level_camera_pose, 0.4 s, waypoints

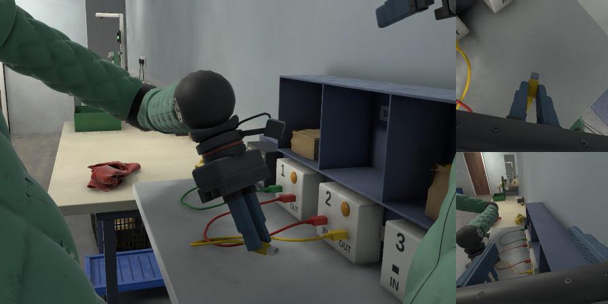R 220 -47 504, -13 16 98, 97 -20 16, 110. L 43 258 608, 37 89 -27, -59 0 -81, 14. Camera 327, 0 22 98, 100 -1 0
R555488376487516598597480516110 L511565402537589473441500419014

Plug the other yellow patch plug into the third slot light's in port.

L526565394545589493482501402000
